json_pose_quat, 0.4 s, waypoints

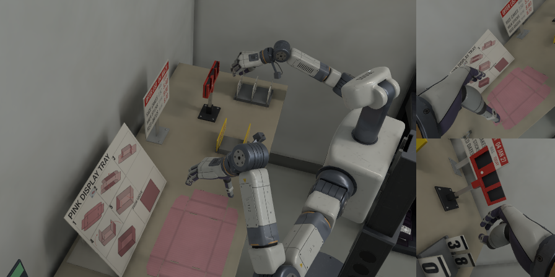R 659 -366 995, 50 -14 -85, 68 68 29, 16, tips 15 31 124, 24 62 126, 6 62 125, -10 41 66, -21 40 59. L 368 385 1185, 0 0 -100, -100 0 0, 96, tips 15 12 123, 21 -106 124, 4 -106 125, -13 -107 122, -28 -104 102. Base. Camera -9 1149 2219, 33 -63 -70, -86 -50 4
{"right": {"position": [0.659, -0.366, 0.995], "rotation": [0.267, 0.400, 0.876, 0.044], "gripper": 0.016, "thumb": [0.015, 0.031, 0.124], "index": [0.024, 0.062, 0.126], "middle": [0.006, 0.062, 0.125], "ring": [-0.010, 0.041, 0.066], "little": [-0.021, 0.040, 0.059]}, "left": {"position": [0.368, 0.385, 1.185], "rotation": [0.000, -0.707, 0.708, 0.000], "gripper": 0.096, "thumb": [0.015, 0.012, 0.123], "index": [0.021, -0.106, 0.124], "middle": [0.004, -0.106, 0.125], "ring": [-0.013, -0.107, 0.122], "little": [-0.028, -0.104, 0.102]}, "base": [0.000, 0.000, 0.000]}

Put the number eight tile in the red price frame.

{"right": {"position": [0.666, -0.417, 0.987], "rotation": [0.093, 0.546, 0.832, 0.025], "thumb": [0.014, 0.031, 0.124]}}
